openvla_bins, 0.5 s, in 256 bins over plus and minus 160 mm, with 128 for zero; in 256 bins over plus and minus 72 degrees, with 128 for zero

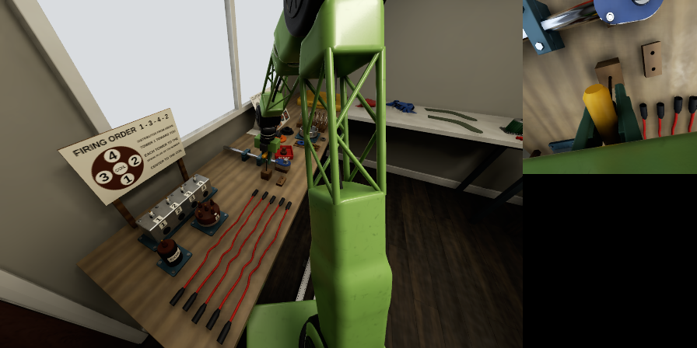R 26 -54 867, -1 77 64, 89 30 -35, 17. Base. Head -4 40. Camera 605, 0 -77 -64

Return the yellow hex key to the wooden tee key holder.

128 149 146 128 128 128 1 128 128 128 128 128
